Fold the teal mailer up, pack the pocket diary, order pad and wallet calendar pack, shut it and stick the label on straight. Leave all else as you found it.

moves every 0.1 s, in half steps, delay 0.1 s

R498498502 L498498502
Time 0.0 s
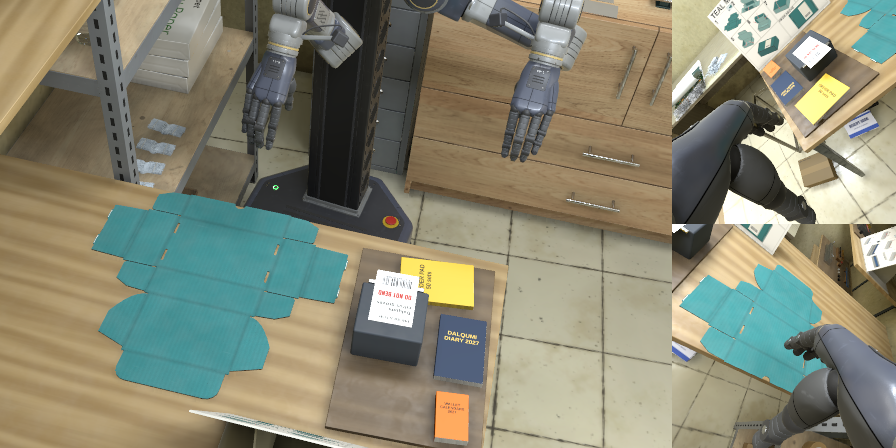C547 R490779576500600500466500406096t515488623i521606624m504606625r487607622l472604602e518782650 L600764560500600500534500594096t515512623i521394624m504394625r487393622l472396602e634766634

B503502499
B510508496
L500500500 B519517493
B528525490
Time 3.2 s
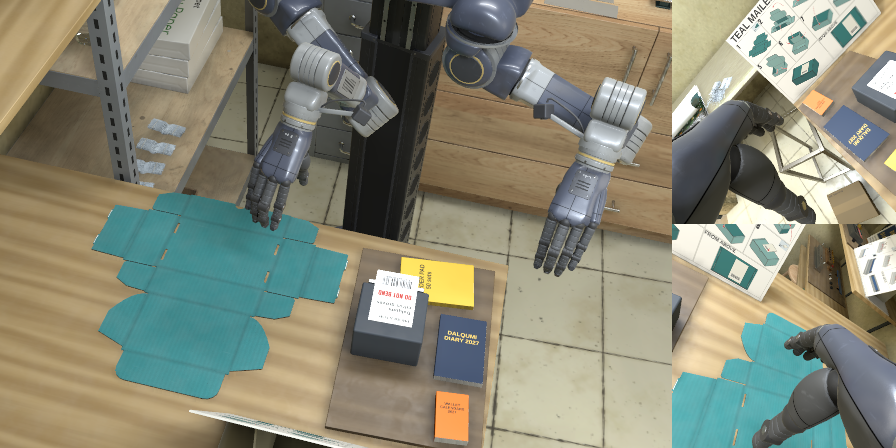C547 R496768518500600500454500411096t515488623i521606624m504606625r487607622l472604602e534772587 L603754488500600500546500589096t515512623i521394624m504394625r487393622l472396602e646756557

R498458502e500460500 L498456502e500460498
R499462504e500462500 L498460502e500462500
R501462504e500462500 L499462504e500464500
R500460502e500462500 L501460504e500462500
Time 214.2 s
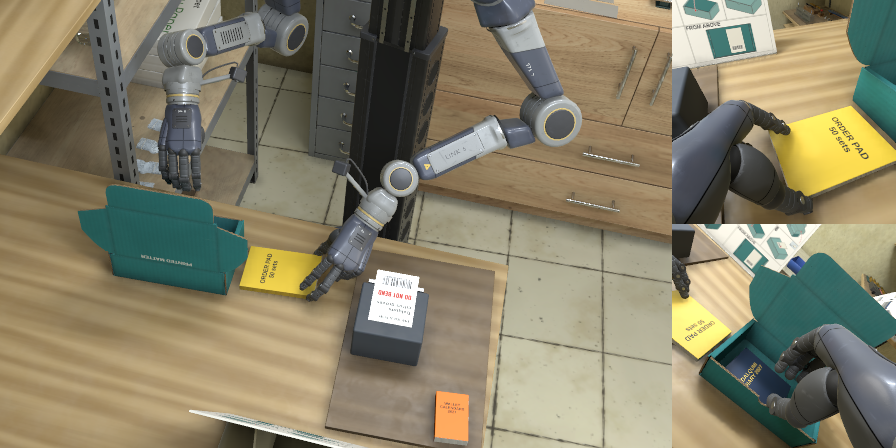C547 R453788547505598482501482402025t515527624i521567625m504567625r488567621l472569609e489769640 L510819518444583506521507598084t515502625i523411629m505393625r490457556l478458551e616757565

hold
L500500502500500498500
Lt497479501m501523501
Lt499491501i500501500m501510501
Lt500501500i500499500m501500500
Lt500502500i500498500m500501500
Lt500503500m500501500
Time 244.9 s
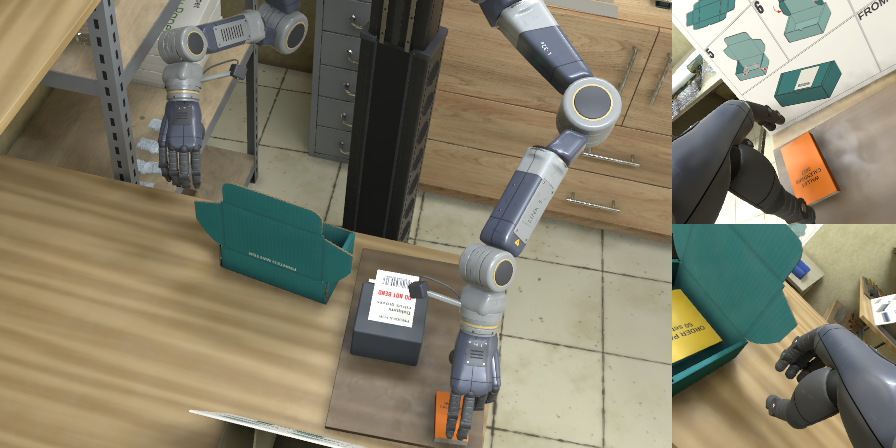C547 R452787548504598481502481402029t515525624i521569625m504568625r488569621l472571609e489769642 L567806442500600500511500599096t515511623i523395624m506394625r490459566l479461559e615719524

hold
L499498504
hold
hold
hold
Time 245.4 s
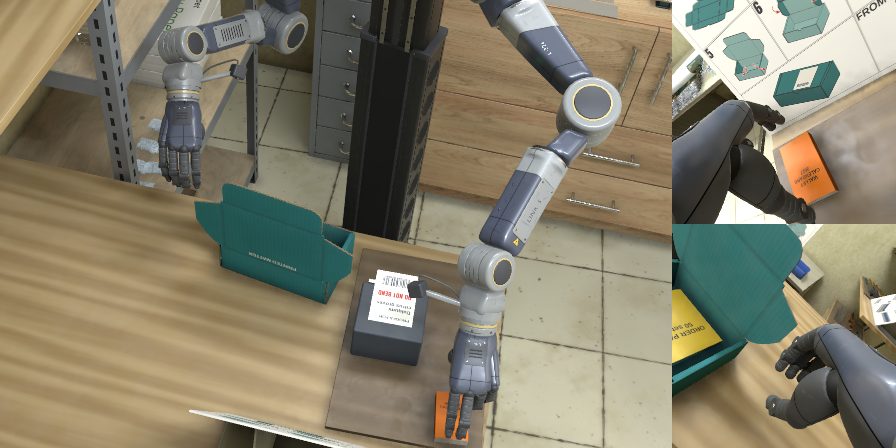C547 R452787548504598481502481402029t515525624i521569625m504568625r488569621l472571609e489769642 L567806443500600500511500599096t515511623i523395624m506394625r490459566l479461559e615720524

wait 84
L500518502t500498501i500502501m500503501
L502536502t500501500i501500500m500500501e479518495
L500542502
L500538500i500499500
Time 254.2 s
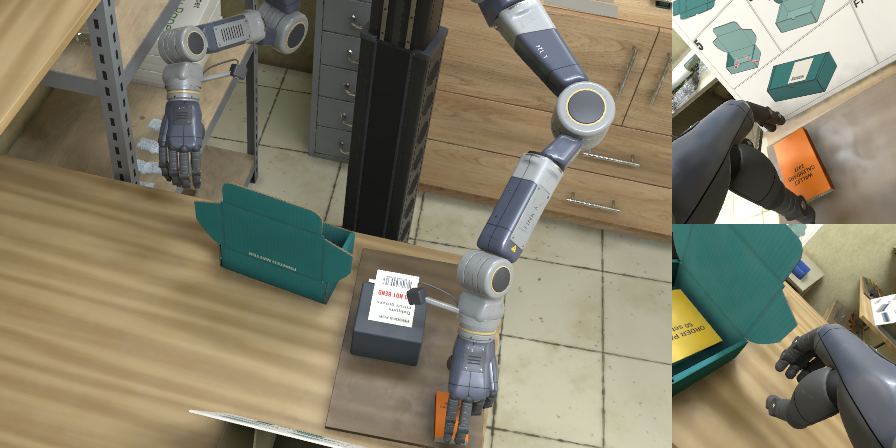C547 R452787548504598481502481402029t515525624i521569625m504568625r488569621l472571609e489769642 L567813442500600500511500599096t515512623i524395624m506394626r490459566l479461559e612723524

L500532502
L502524502
L499514504
hold
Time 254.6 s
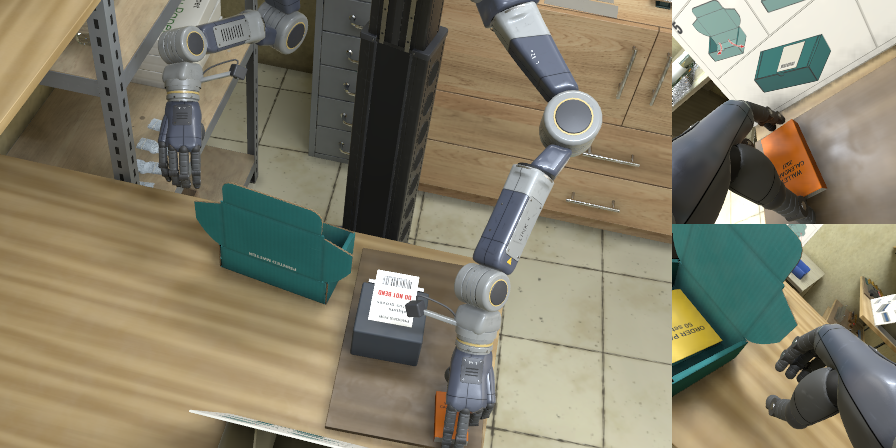C547 R452787548504598481502481402029t515525624i521569625m504568625r488569621l472571609e489769642 L567819442500600500511500599096t515512623i524394624m506394626r490459566l479461559e609726524

hold
Lt500496501i500507501m501504499
Lm500505499
Li500507501
Lt500493500i500505500m500506500
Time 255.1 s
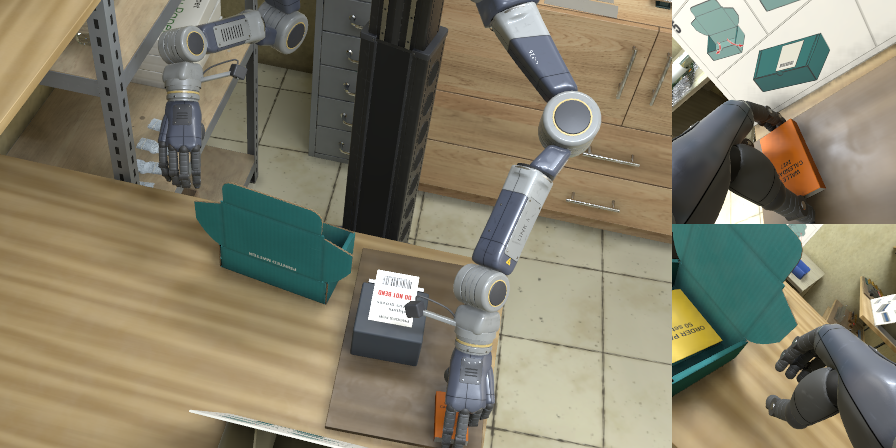C547 R452787548504598481502481402029t515525624i521569625m504568625r488569621l472571609e489769642 L567818442500600499511501599095t515509624i523400625m506397625r490459566l479461559e609726524

Li500505500m500506501
Lt500494501i500505500m500502501
Lt500498500i500503500
Lt500487502i500506501m500507501r500500499l500500499
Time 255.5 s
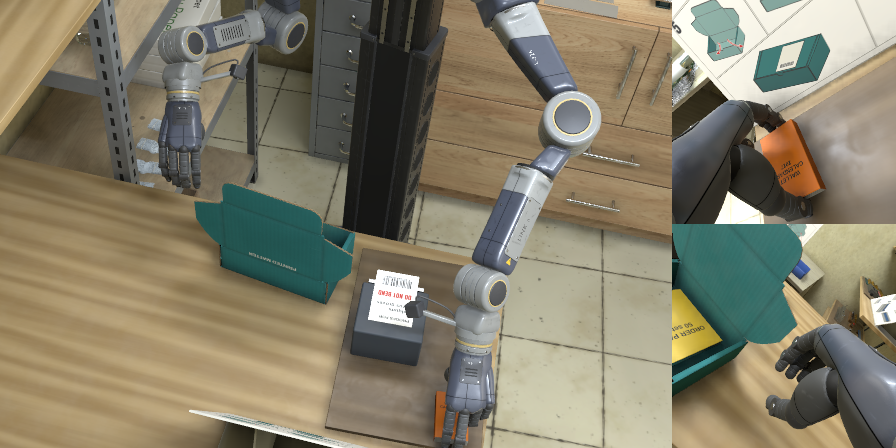C547 R452787548504598481502481402029t515525624i521569625m504568625r488569621l472571609e489769642 L567818442500600499511501599088t515505624i524404625m506398625r490459566l479461559e609726524

Lt501475501i499511501m500513500r500500497l500500497
Lt501466500i499516502m500518500
Lr500500497
L501500504t502470499i499518501r500500497l501499498
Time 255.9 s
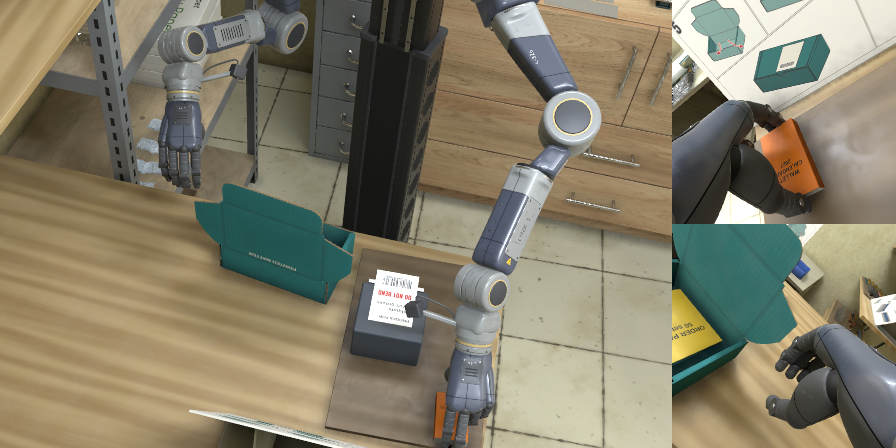C547 R452788548504598481502481402029t515525624i521569625m504568625r488569621l472571609e489769642 L567818442500600500511500599084t514499625i524402625m506399626r490459563l479461557e609726524

Lt503472499i498521501m500518499l501499498
Lt503473499r500500497l501499498
Lr500500497l500500498
L499498506
L499484506r500499497l500500498
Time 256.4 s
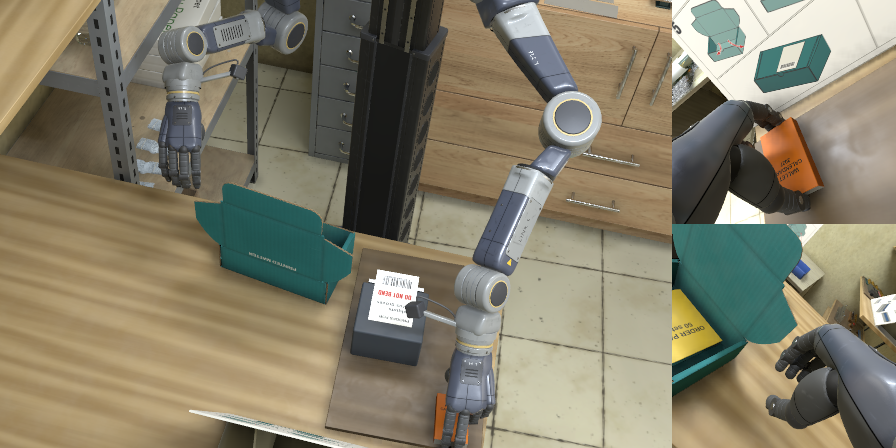C547 R452788548504598481502481402029t515525624i521569625m504568625r488569621l472571609e489769642 L567818442500600500511500599083t514499625i524402625m506400625r490459559l479460554e609726524

L501466508500502500500
L501444510498506500500t503472499m500514500l500499498e528466498
L500434514498514500500r499499498
L499430522500534500500
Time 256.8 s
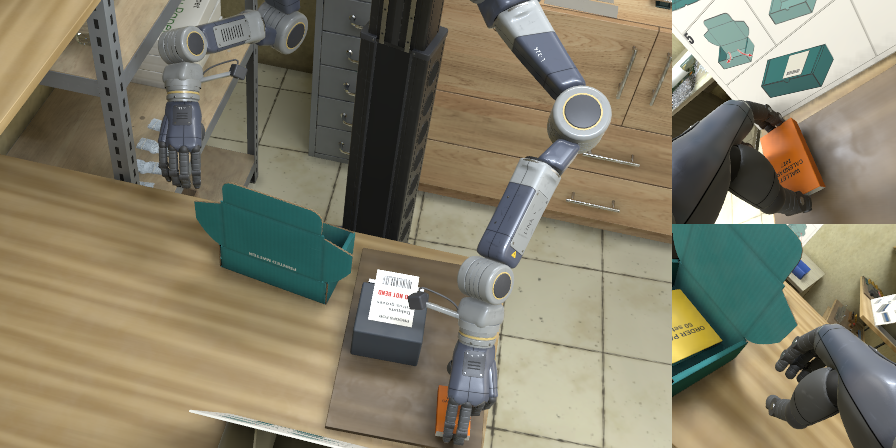C547 R452787548504598481502481402029t515525624i521569625m504568625r488569621l472571609e489769642 L567810443500600499515501599082t516500625i524403625m506403625r490459557l479459552e615720525

L498430533502552500500
L496436547500554500500
L492444564500546502500e552468530
L487462584500530502500e549468532
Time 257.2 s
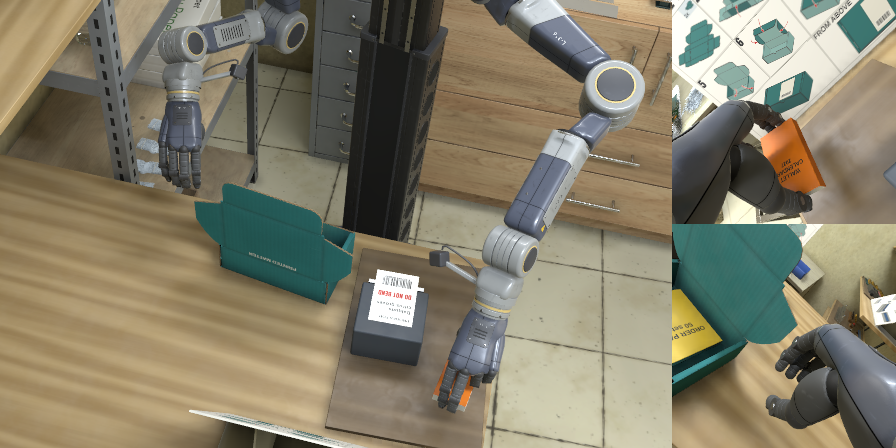C547 R452788548504598481502481402029t515525624i521569625m504568625r488569621l472571609e489769642 L567796452500600499548500588082t516500625i524403625m506403625r490458556l478459551e627710530

L483478603500514500500
L481492615502502500500
L481500619502496500500t500471499r500499500l500499500
L479500620502494500500
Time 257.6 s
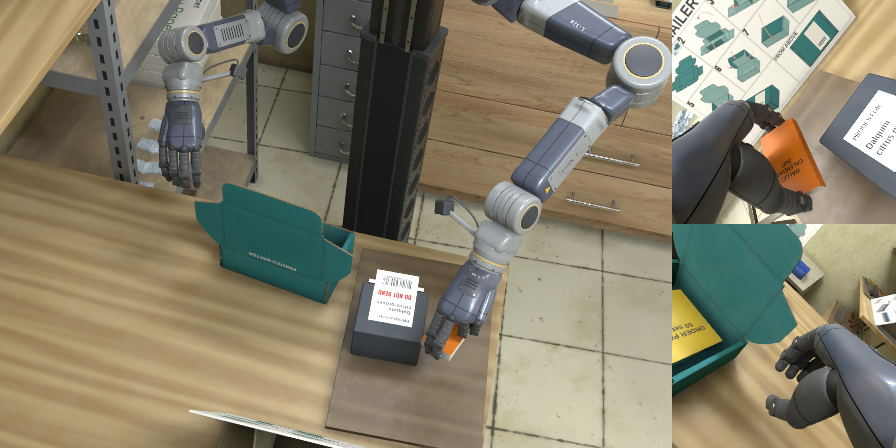C547 R452787548504598481502481402029t515525624i521569625m504568625r488569621l472571609e489769642 L564792474500600500556500583082t516500625i524403625m506403625r490458556l478459551e638710540

L477498618500494500500
L473500616500492500500
L467500615502492500500
L449500605502494500500
